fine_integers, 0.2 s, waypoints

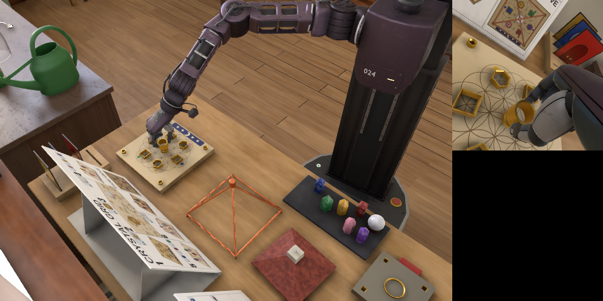R 581 -462 52, 0 0 -100, 91 -42 0, 16, tips 13 20 104, 12 58 105, 5 38 53, -9 35 48, -18 35 43. Base. Camera 1073 186 881, -52 -42 -75, -59 81 -5
58101,-46174,5225,26477,16858,-46,1555,1256,1972,10404,1218,5802,10479,529,3773,5294,-882,3527,4755,-1809,3459,4286,0,0,0

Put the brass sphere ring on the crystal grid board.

58035,-46135,5128,26483,16845,-42,26,1351,3291,10035,1415,4431,10099,531,3775,5286,-900,3545,4734,-1776,3459,4278,4,0,-2
